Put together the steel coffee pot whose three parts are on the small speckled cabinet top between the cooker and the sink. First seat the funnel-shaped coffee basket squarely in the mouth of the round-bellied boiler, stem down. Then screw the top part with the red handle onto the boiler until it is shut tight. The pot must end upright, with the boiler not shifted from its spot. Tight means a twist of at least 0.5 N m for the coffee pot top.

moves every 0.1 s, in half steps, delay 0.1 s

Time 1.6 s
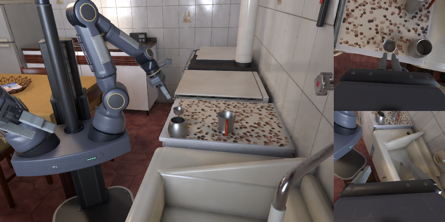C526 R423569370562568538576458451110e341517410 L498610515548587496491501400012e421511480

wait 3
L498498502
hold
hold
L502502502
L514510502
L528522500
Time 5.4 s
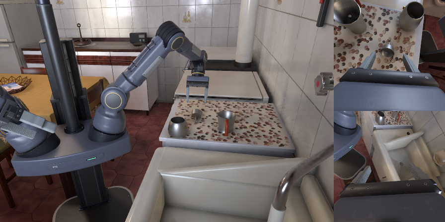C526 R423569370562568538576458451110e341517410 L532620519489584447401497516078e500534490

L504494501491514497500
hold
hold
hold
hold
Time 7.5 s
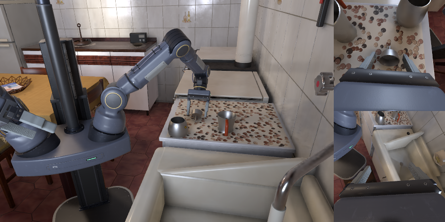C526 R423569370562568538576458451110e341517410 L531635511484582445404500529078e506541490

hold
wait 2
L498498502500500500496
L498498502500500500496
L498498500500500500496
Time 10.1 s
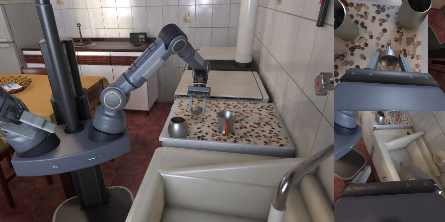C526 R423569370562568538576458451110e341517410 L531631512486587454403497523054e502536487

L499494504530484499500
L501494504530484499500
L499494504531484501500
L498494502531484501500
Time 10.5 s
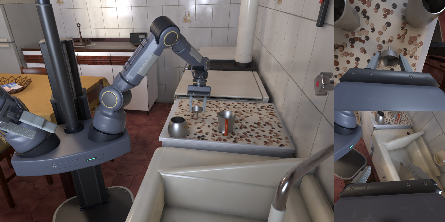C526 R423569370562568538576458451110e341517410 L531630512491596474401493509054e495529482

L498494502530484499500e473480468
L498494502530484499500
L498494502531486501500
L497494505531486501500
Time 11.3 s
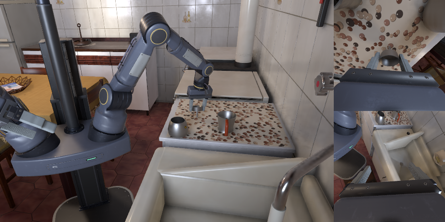C526 R423569370562568538576458451110e341517410 L531628513491598518402494481054e486524466

L499494504528486500500
L497494505524488498500
L496496503518490499500
L498496502512494500500
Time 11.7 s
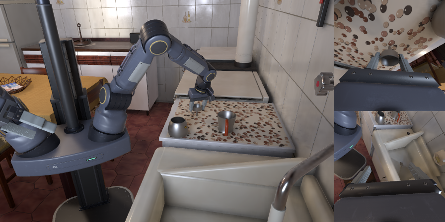C526 R423569370562568538576458451110e341517410 L531627514488592536404499470054e487529452

hold
hold
L496500501500500500500
hold
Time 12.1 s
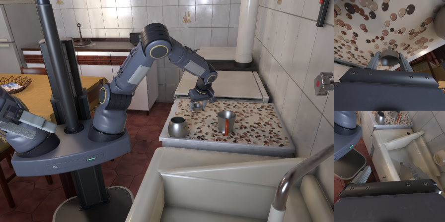C526 R423569370562568538576458451110e341517410 L531627514487591539405500469054e488532449

L498498500
hold
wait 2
L498506500498500502500
L498514500
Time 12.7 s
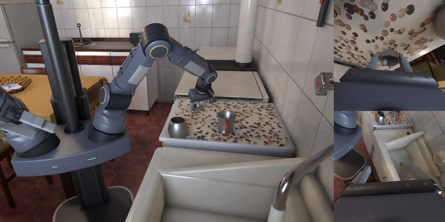C526 R423569370562568538576458451110e341517410 L531627514487591540405500469054e488532448

L496514503
L496508501498500500500
L498506500
L498506502
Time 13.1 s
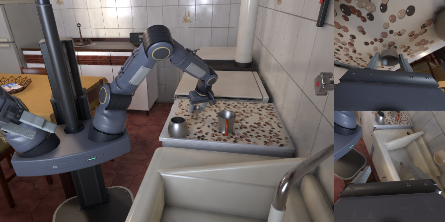C526 R423569370562568538576458451110e341517410 L531630514486591539405499469054e489533449

hold
hold
L498498500
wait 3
L498500500
hold
L498502500
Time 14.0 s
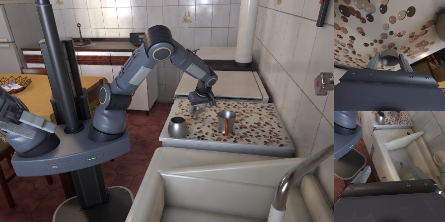C526 R423569370562568538576458451110e341517410 L531631514486591538405499469054e490533449

hold
hold
L498500502500500500524
hold
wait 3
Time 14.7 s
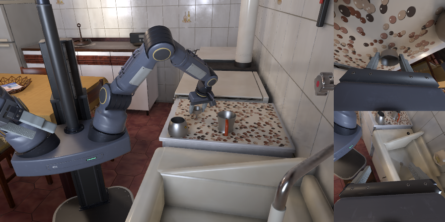C526 R423569370562568538576458451110e341517410 L531631514486591539405498469062e490534449

L498496500
L499484494
L502470490
L502464488495496497500
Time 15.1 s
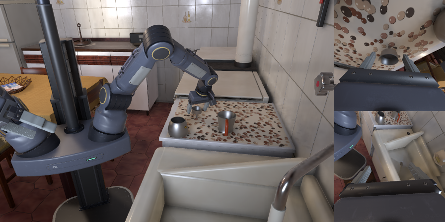C526 R423569370562568538576458451110e341517410 L531629513486591539405499469078e489533449

L500460488489492492460
L493466497482486487460
L487476506479484483460
L485484510477484483460
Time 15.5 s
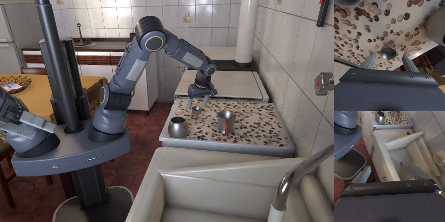C526 R423569370562568538576458451110e341517410 L531621512490595528408502461069e483527453

L485486510477482483460
L487486510477482481465
L487486510477482481500
L487488510477482483500
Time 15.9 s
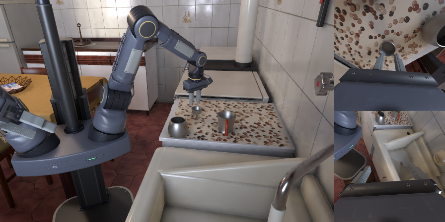C526 R423569370562568539576458451110e341517410 L528618513501599511414507449021e476519465

L488488512477482483500
L488486512475482484500
L487486510475484484500
L488484512477484483500
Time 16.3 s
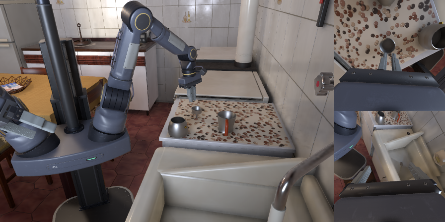C526 R423569370562568538576458451110e341517410 L526616516514599493423506436012e470515475

L488484512477482483500
L488484512477482481500
L488484512477482483500
L490486512479484483500
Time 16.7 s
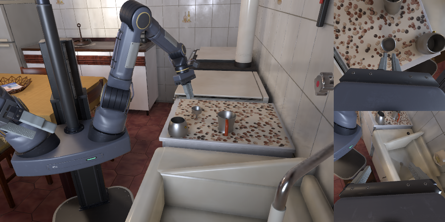C526 R423569370562568538576458451110e341517410 L523613518529593479433504425012e469514477

L491488509484486486500e507502507
L493490507486490490500e510504502
L495492505491494493500
hold
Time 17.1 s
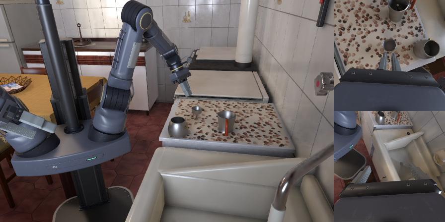C526 R423569370562568538576458451110e341517410 L522610520540587472441501419012e470514479

L498498502
hold
hold
hold
L509506493
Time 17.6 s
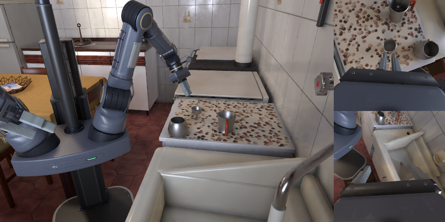C526 R423569370562568538576458451110e341517410 L522610520540587471442500419012e470514479

L520514485
L529520479
L533524477
L529532479
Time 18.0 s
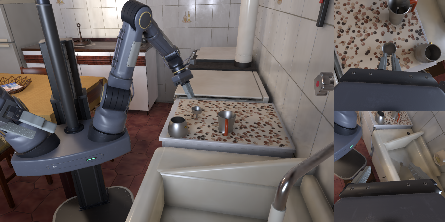C526 R423569370562568538576458451110e341517410 L526613517540587471441500419012e469514482

L522538485
L513534492
L504528497
L498524500
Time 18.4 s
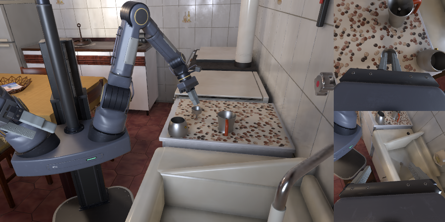C526 R423569370562568538576458451110e341517410 L532621513540587471442500419012e466514495

L498520500
L498518500
L498516502500500500512
L498510502
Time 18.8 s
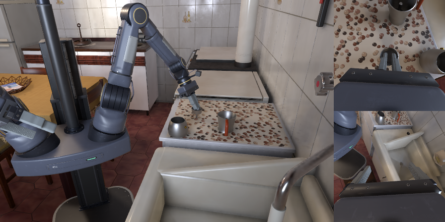C526 R423569370562568538576458451110e341517410 L532626513540587471441500419012e465515503

hold
hold
hold
hold
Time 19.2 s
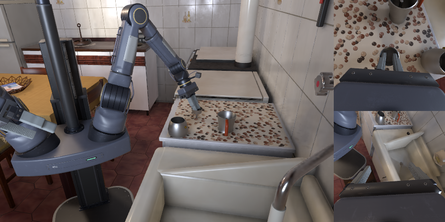C526 R423569370562568538576458451110e341517410 L532627513540587471441500419021e464516506

hold
hold
R504504516502500500500 L498482498500504500500
R515512530504502499500 L495460495500512500500
R526518549508504499500 L491438491500520500500
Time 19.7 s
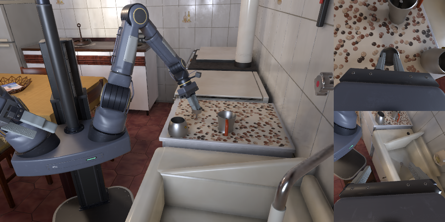C526 R423569371562568539576458451110e341517411 L532626513540587470440500420022e465515504

R536524563512506498500 L486422486500524500500
R542530575514506498500 L477420471500530500500e535504371
R544532580516506498500 L467428456498536498500e522512391
R540528577514506498500 L458452448498534498500e509514414
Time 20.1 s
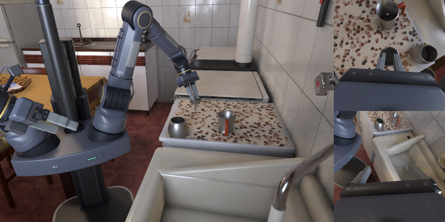C526 R432575384565564542574462445110e341516414 L529610509534587464427500432022e471514479

R535524570512506498500 L455476444498530500500
R526518553508504499500 L462492451498524500500
R517512534506502499500 L471500468498514500500
R507504517 L483500484500508500500
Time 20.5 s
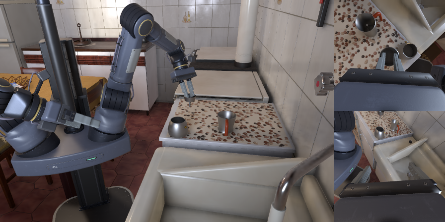C526 R440581399567559545571466438110e342515415 L520604498525587457414500450022e471517462

L493500495
hold
hold
hold
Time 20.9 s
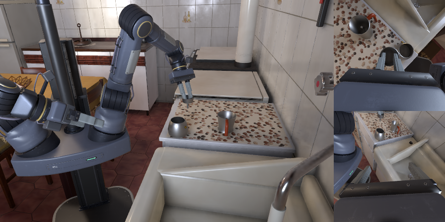C526 R441581401567559545571467438110e343515415 L519604495524587457412500453022e471517460

hold
hold
R496498503
hold
R496498503
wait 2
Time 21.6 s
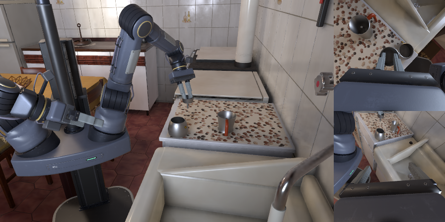C526 R441581401567559545571467438110e342515415 L519604495524587456412500453022e471517460

L488500490
L480504477
L468508460
L458514448
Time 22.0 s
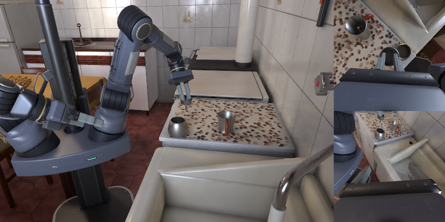C526 R441581401567559545571467438110e342515415 L516605492524587456412500452022e471518457

L455530444
L457546446
L473560468498500500500
L488564490
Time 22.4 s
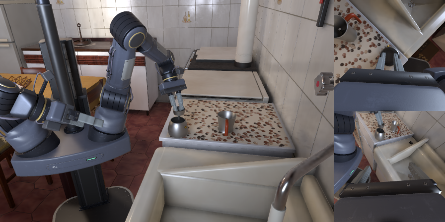C526 R440581401567559545571467438110e342515415 L507613480524587457412500453022e467522444

L496552501
L498536500
L498526500
L498516502
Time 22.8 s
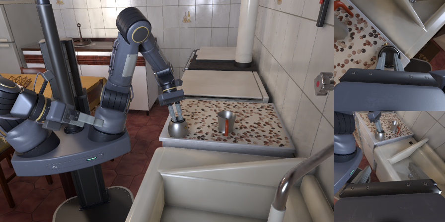C526 R441581401567559545571467438110e342515415 L506624479524587456412500453022e470520452

L498508502
hold
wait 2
L498500502
L498502502500500500490
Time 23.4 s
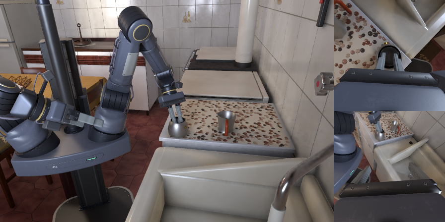C526 R441581401567559545571467438110e342515415 L506626479524587456412500452022e471519455

hold
hold
hold
R499500504 L498496502
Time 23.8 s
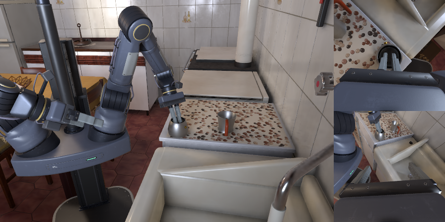C526 R441581401567559545571467438110e342515415 L506626479524587456412500452012e471519456

R506504515502502500500 L498480502
R515510530504504499500 L500464502500500500510
R526518549508504499500 L508446501504500501500
R536524565512504498500 L521432503507502503529
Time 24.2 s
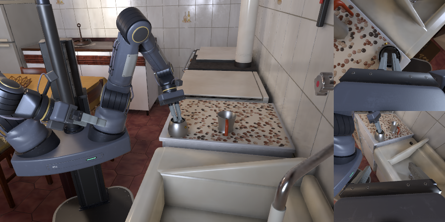C526 R442583404568558545570468436110e343515416 L507623479524587456412500452012e470520451

R542530577514506498500 L543432506511504504500
R545532584516508496500 L566442508515504508540
R548532588516508496500 L582462510522504509533
R549532586514506498500 L593484510524504511540
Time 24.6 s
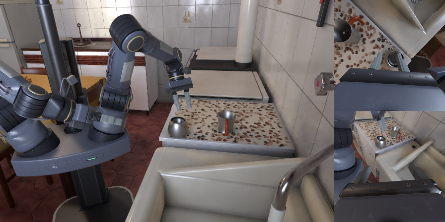C526 R452589420571552548566473430110e348516414 L516609480519591464411500454049e467524440

R549532584514506498500 L595496512522504511531
R548534588516508498500 L597500514524504509532
R547532586516508498500e565528474 L597502512524504509500
R547532584516506498500e574532479 L595502510524506511500
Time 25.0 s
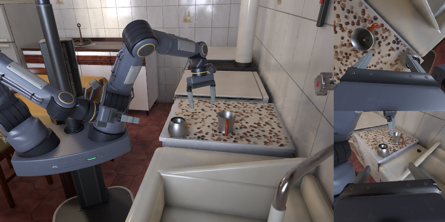C526 R463597438574545549562481424110e359519409 L537607482510597480410501457106e477529441

R548536580516506498500e581534490 L585502512520506509500
R548544578516508498500e595534510 L574502511517504508500
R549552569516508496500 L554502508513502506500
R549560559516508496500 L535500505509502503500
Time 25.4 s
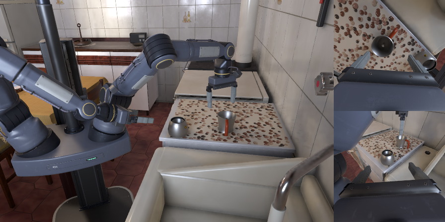C526 R474605456577538551558490419110e378527407 L556608484502600496408500461110e492540442

R545562544514508498500 L514498502504502501500
R537558531512508498500
R527546520510506497500
R516530512508504497500 L498498502500500498500
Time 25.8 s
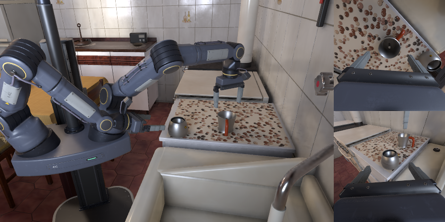C526 R483617466580532550554497416110e398537414 L561608485499600500408499462110e496543442

R507514505
hold
hold
hold
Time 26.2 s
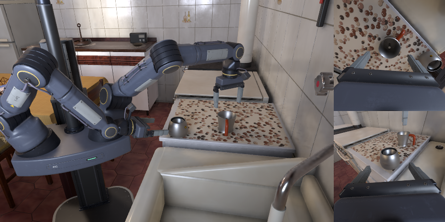C526 R487623468582529550552500415110e403541414 L561608485500600500408500462110e496543442

R507502507 L498510500
R520508515 L498524500500500500496
R534516525 L498544498
R547522531 L498556498500500500493e514528488
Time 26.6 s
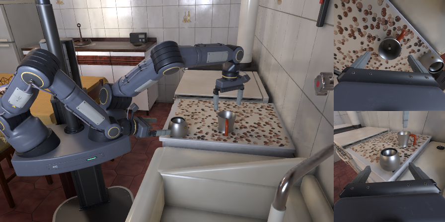C526 R490625470582529550552500415110e405543416 L561612485500600500408500462110e496544442

R556526536 L498556500e514530488
R556526536 L498546500e513524492
R545520532 L498534500
R534516525500500500500 L498522500
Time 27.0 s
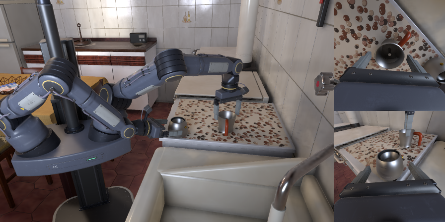C526 R503631478582529550552500415110e413551422 L561624484500600500408500462103e499550439

R525510516 L498510500
R516506514
R507502507
hold
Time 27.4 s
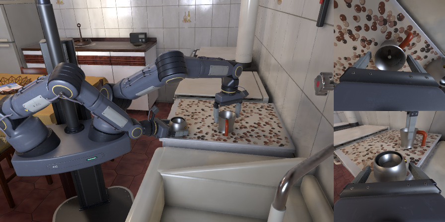C526 R508633481582529550552500415110e417556425 L562627484500600500408500462103e500551439

hold
R498498500500500500460 L498496500500500500460
R498498500500500500460 L498496500500500500460
R498498500500500500460 L498498500500500500460
hold
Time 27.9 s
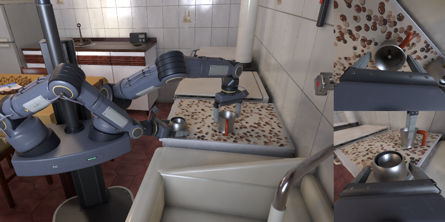C526 R508633481582529550552500415110e417556425 L562626484500600500408500462103e499551439

L496498503500500500460
R496498503500500500460 L496498503500500498460
R496498503500500500490 L498498500500500498490
R498498502500500500490 L498498500500500500490
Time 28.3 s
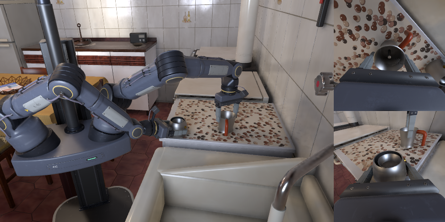C526 R508633481582529550552500415089e417556425 L561627484500600500408500462079e499551439

R498498500500500500490 L498498500500500500490
hold
hold
hold
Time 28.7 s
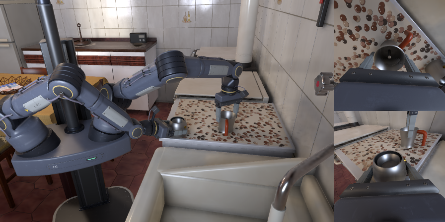C526 R508633481581529550552500415089e417556425 L562627484500600500408500462079e499551439

hold
R498500500 L498482502
R498502500 L498464502
R498504502 L498440500500496500500
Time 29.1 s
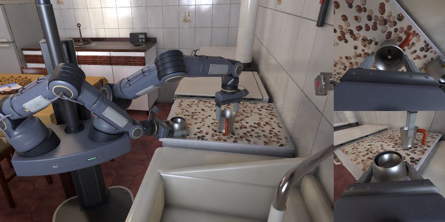C526 R508633481582529550552500415089e417556425 L562624484500600500408500462079e499550439

R498508502 L494422501500492500500
R498510502 L475416506500488500500e474468504
L451424511498484500500e463466495
R498512500 L425452515498480500500e453464485
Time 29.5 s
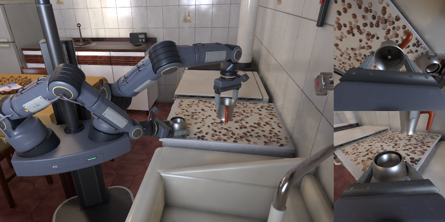C526 R508633481582528550552500415089e418557425 L558608485500600500411500455079e495544440

L410482520500478500500e448470476
L402496521500476500500e447478472
L398500521500476502500
L408502518500478502500
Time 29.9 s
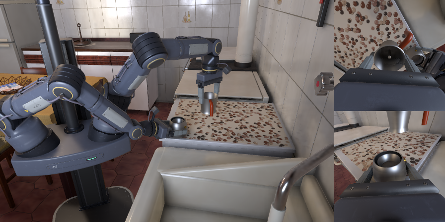C526 R508633481582528550552500415089e418557425 L538604489501600500420501440079e483537436

L420502516500482502500
L439502513500486502500
L461500510500490500500
L481498505
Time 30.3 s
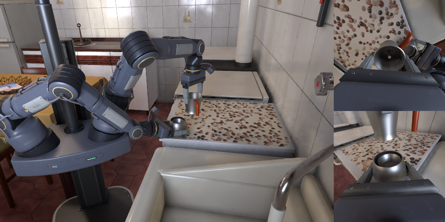C526 R509633481582528550552500415089e418557425 L523605492500600500428500431079e476535432

hold
hold
hold
hold
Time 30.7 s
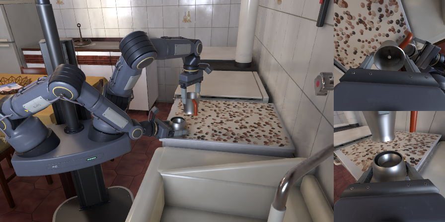C526 R509633481582528550552500415089e418557425 L522605492500600500429500430079e475535431

L487498492
L473498482
L459498470
L447500459
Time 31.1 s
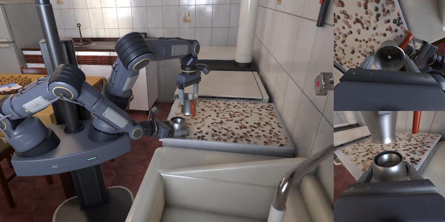C526 R509633481582528550552500415089e418557425 L518605489500600500429500430079e472535429

L445500458
L450500461
L468506476
L482514489e492514485
